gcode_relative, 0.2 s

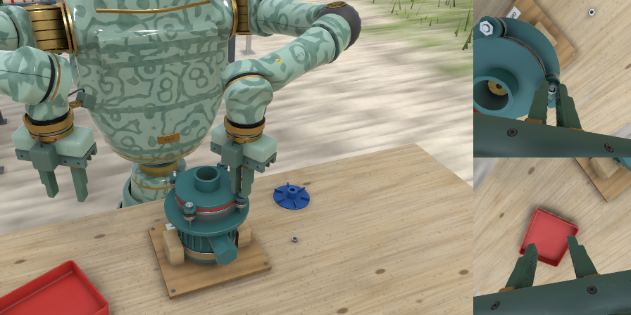R 457 -253 243, -1 0 -100, 53 85 -1, 42. L 510 46 204, 1 0 -100, 85 53 1, 12. Base. Camera 1072 -221 720, -74 34 -58, 39 92 4

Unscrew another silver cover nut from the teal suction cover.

T2 G91 G1 X0.0 Y-0.1 Z0.0 A0.0 B0.0 C25.4 S0.0
